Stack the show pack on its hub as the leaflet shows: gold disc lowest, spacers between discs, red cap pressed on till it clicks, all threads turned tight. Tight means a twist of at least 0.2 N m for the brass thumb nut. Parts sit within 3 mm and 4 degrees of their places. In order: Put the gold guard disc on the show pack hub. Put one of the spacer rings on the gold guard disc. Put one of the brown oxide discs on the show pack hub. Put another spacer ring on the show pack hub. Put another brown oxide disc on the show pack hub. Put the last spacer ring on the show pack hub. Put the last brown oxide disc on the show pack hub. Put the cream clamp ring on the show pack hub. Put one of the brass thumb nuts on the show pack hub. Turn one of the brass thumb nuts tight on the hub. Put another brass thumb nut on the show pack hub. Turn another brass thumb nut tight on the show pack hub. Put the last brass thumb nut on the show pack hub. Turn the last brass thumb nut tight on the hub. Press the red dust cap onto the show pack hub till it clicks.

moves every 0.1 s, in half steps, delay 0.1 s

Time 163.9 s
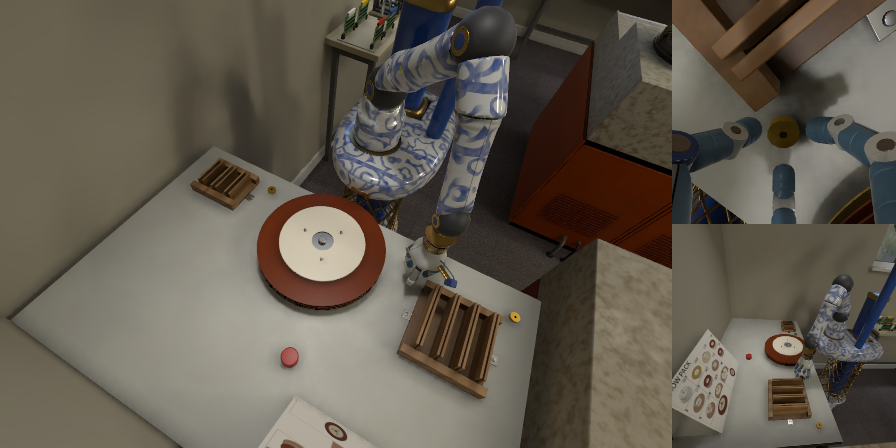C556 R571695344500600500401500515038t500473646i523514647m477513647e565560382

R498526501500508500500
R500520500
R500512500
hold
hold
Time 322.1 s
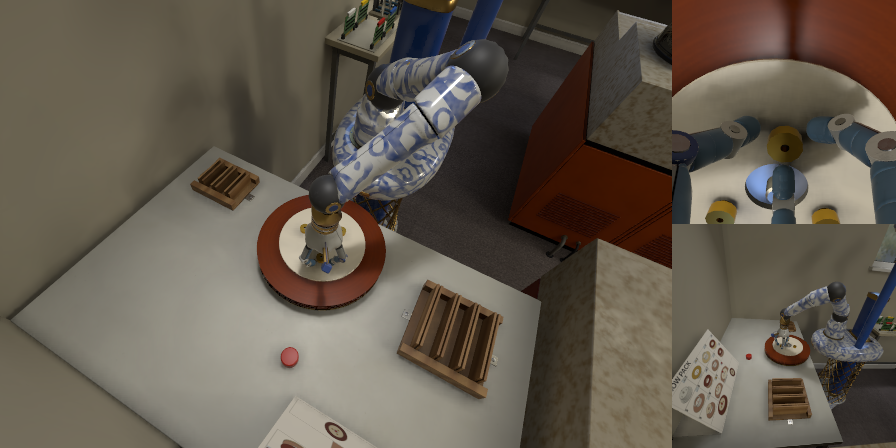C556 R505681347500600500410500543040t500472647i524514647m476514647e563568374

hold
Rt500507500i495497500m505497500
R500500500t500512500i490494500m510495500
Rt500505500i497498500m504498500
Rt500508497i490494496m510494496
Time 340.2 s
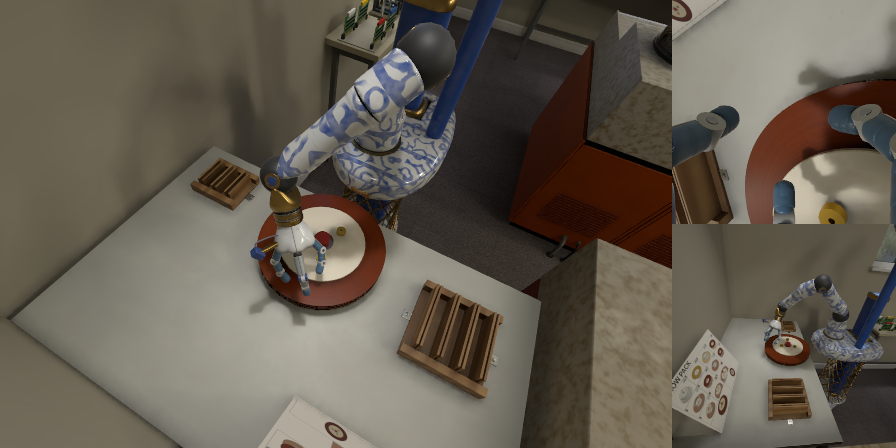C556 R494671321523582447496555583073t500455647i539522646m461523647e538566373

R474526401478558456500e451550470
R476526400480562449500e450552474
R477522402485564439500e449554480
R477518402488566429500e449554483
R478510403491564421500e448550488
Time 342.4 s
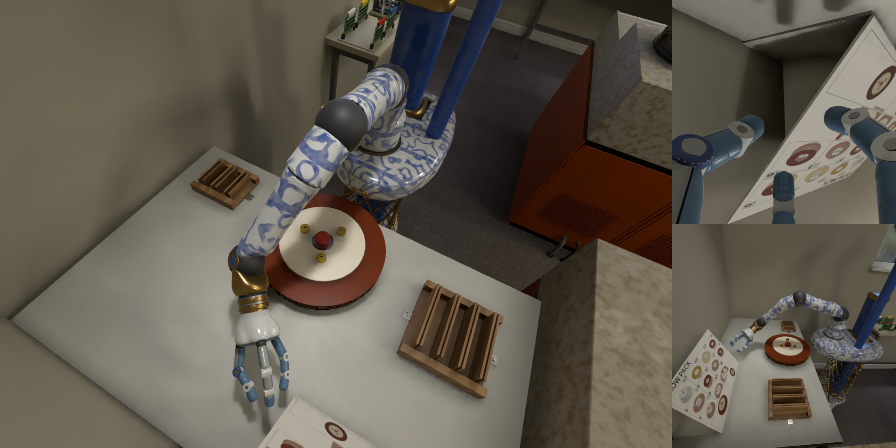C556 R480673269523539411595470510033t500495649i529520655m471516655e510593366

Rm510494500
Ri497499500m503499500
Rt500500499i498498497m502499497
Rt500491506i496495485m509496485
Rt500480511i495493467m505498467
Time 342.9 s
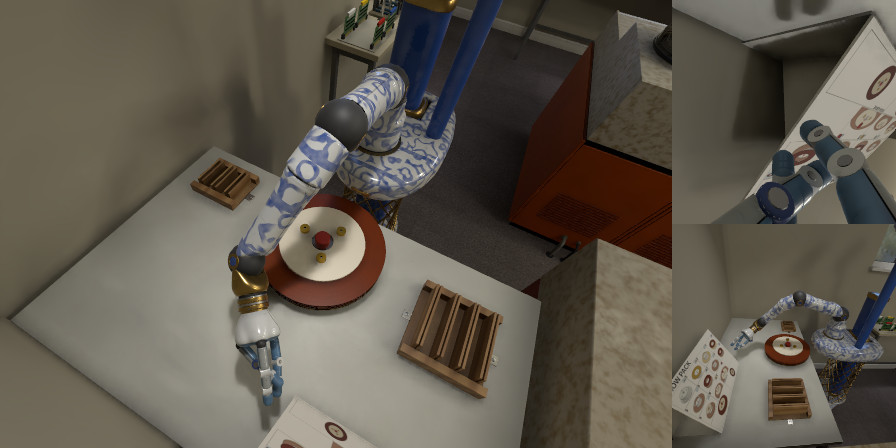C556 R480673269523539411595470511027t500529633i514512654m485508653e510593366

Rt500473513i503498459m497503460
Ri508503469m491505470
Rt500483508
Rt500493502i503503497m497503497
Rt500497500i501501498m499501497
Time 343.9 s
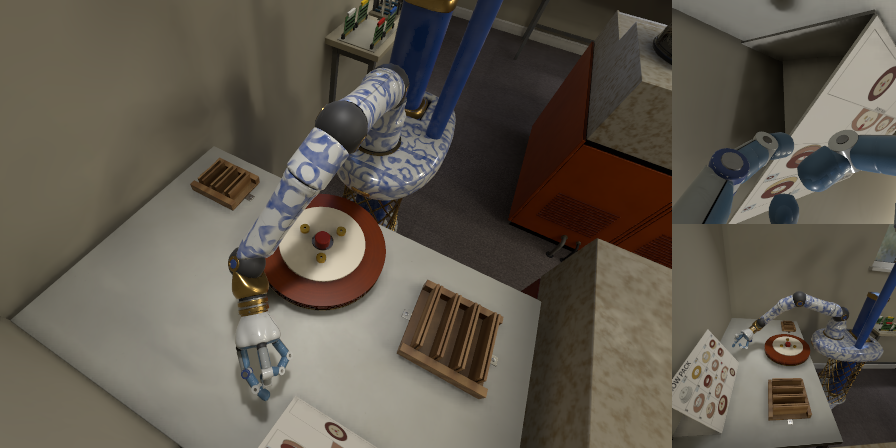C556 R480674267523539411595470511009t500500647i516510608m484509608e509596366

R500522456500502500500
R502520459
R510514468
R516506479
R521500485
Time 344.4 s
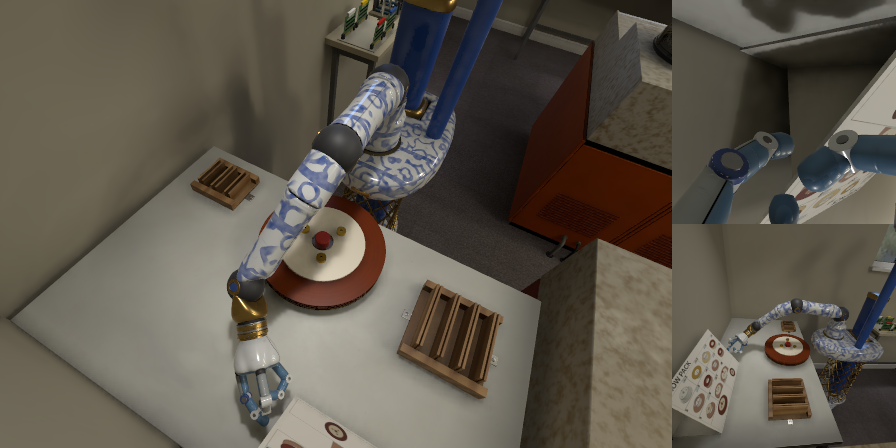C556 R482679257522540411595469510009t500500647i516510608m484509608e509606363

R524500488
R524500488
R524498488e519500492
R525498495
R524498503
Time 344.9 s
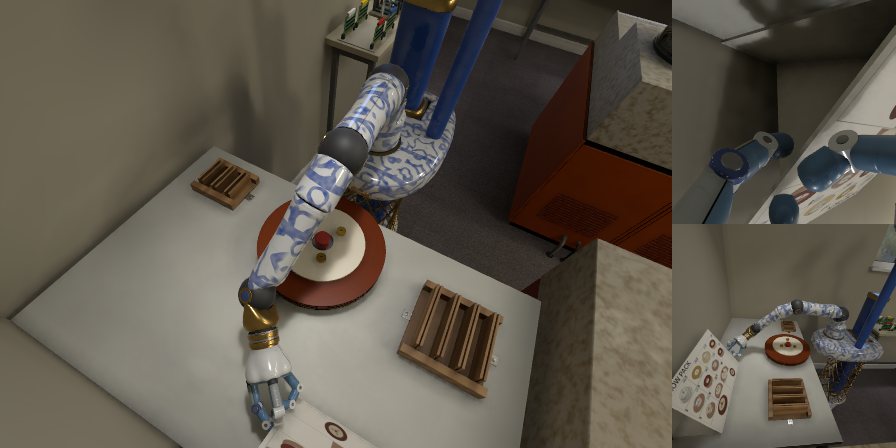C556 R488679253522539411595470510009t500500647i516510608m484509608e513605362

R520496512499502498500
R517496517
R515498521500502497500t500501500
R515498524500504497500
R517498523499504498500
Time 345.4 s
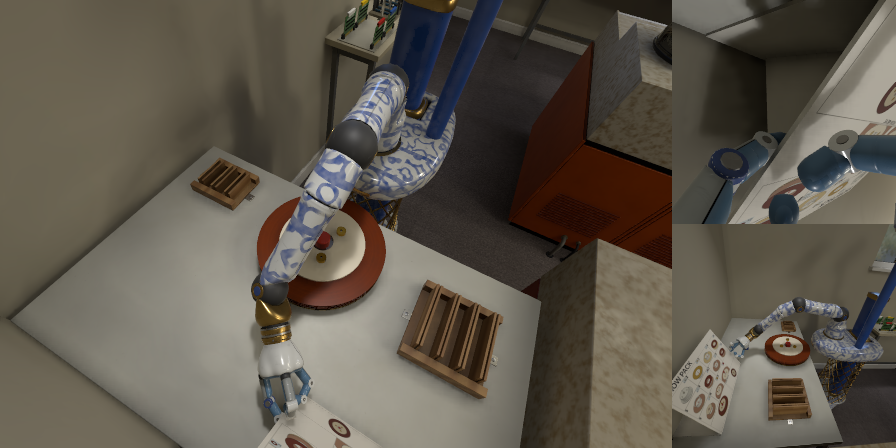C556 R493678257521539410594468508009t500499647i516510608m484509608e516598362

R518500521499502498500
R518500521499502498500
R517500523499504498500
R517498520
R517500520500502497500
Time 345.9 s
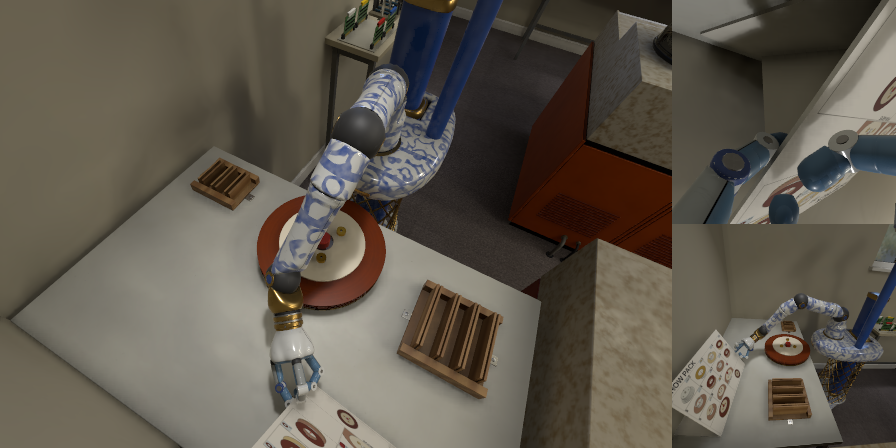C556 R497678263518537409594467505009t500500647i516510608m484509608e518593363

R518500521500502497500e516486500
R518500521499504498500
R517500517t500501499
R512500514499502498500
hold
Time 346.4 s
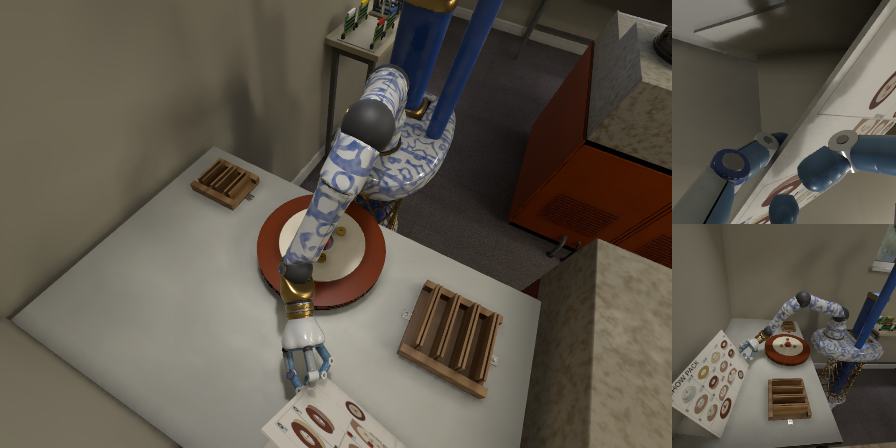C556 R502678268516536408594466503009t500500647i516510608m484509608e521589363

hold
Rt500501500
hold
hold
R494502500
R487504503
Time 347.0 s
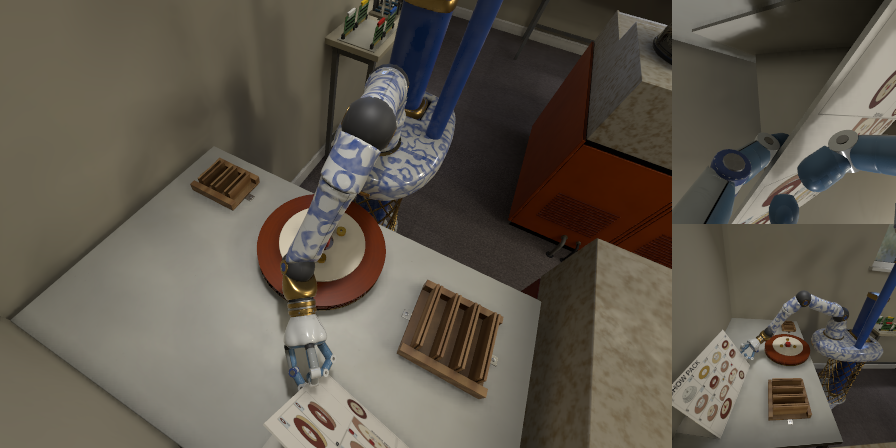C556 R502678269516536408594465503009t500501646i516510608m484509608e521589363

R478502511t500499500
R470500520
R465500530
R460496534
R461488538e483486511
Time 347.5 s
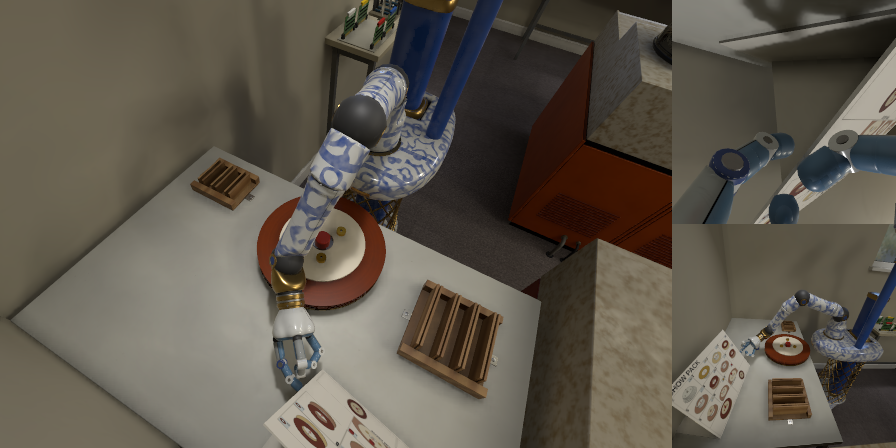C556 R494679274516536408594465503009t500500646i516510608m484509608e516589365

R464478541e488478513
R465462545e486466520
R463448552e485452529
R470432554e493440535
R479418552e502430540
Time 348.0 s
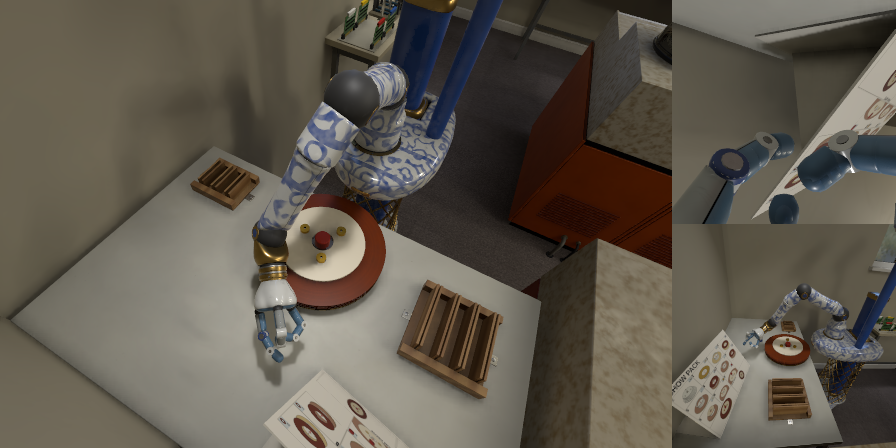C556 R484667287516536408594465503009t500500646i516510608m484509608e513578372

R485418547e506432542
R486424543e506440542
R490438535e507452536
R493450526
R494466518
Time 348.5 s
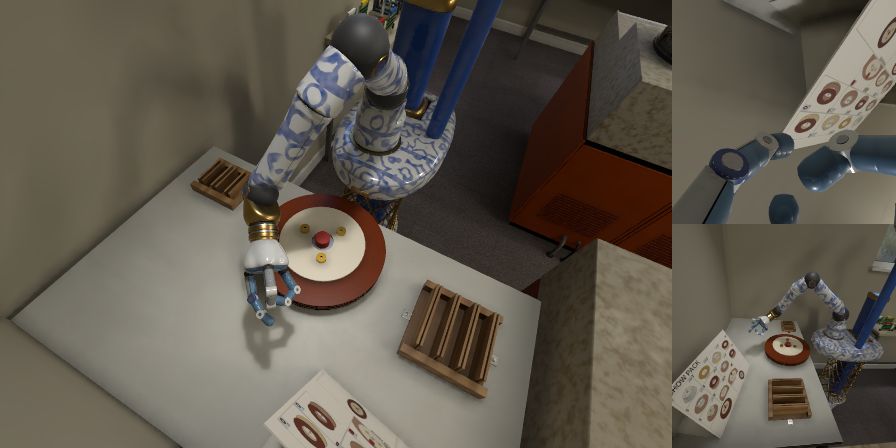C556 R481649298516536408594465503009t500500646i516510608m484509608e515563382

R496480511
R498490504
hold
hold
hold
Rt500496502i501500504m499501504
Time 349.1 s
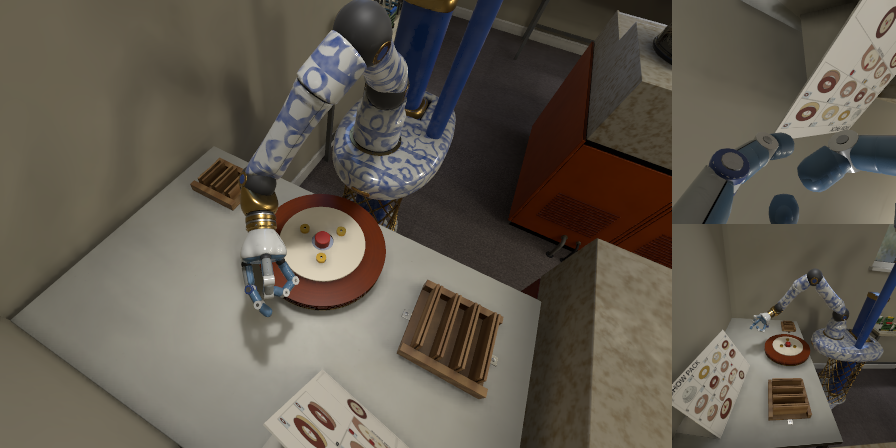C556 R480646299516536408594465503009t500500646i516510608m484509608e515561384

Rt500476507i509505521m491505521
Rt500450508i529517537m471517537
Rt500433500i543525533m457525533
Rt500443493i545526516m455526516
hold
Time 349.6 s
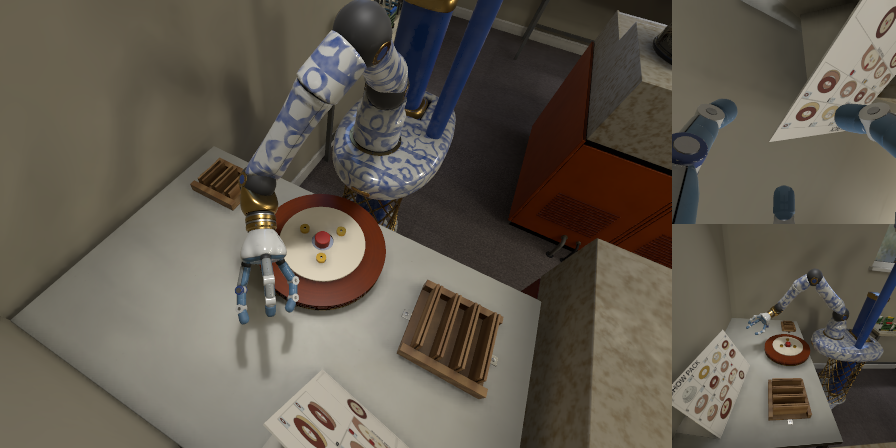C556 R480646299516536408594465503119t500431651i558534649m442533648e515561383

hold
Ri504502499
hold
hold
hold
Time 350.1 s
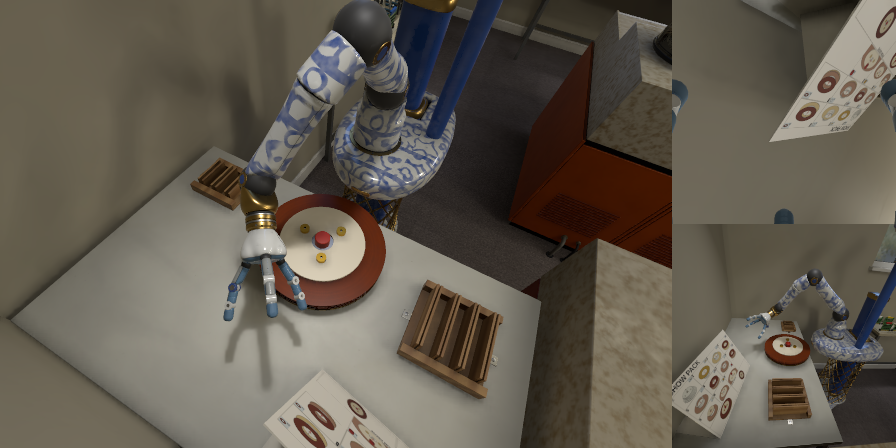C556 R480646299516536408594465503142t500418647i571541647m430541647e515561383

hold
hold
hold
hold
hold
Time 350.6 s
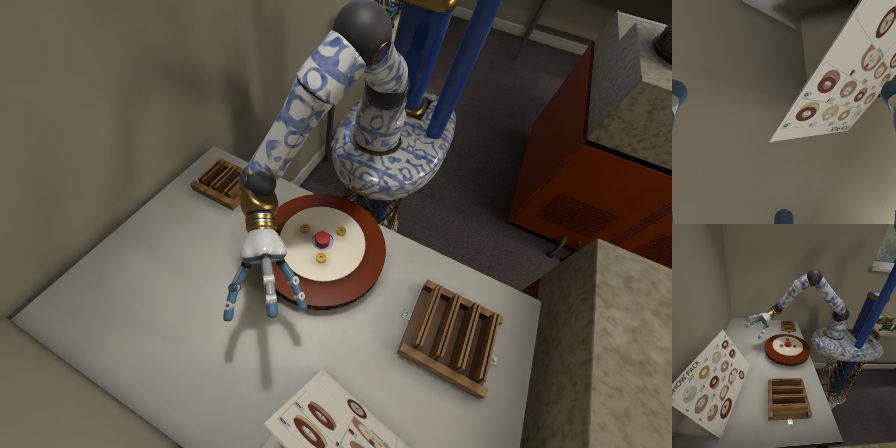C556 R480646299516536408594465503142t500418647i571541647m430541647e515561383

done
